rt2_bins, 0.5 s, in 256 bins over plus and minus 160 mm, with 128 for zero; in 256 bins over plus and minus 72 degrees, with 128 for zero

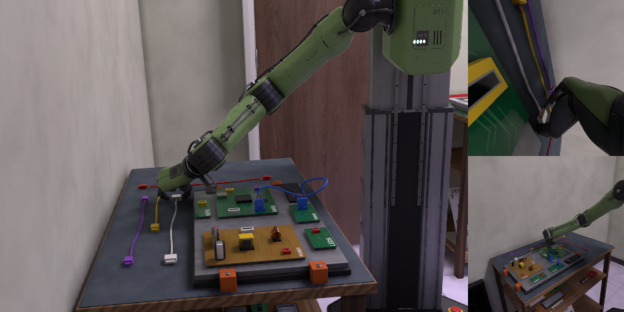R 231 -680 793, -70 -11 -70, 16 -99 0, 20, tips 15 22 124, 15 71 125, 6 43 75, -10 40 66. Base. Camera 1527 -345 1271, -96 -12 -27, -11 99 -5

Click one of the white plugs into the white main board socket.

0 129 128 128 128 128 128 227 128 134 128 129 123 128 128 128 128 128 128 128 128 128 128
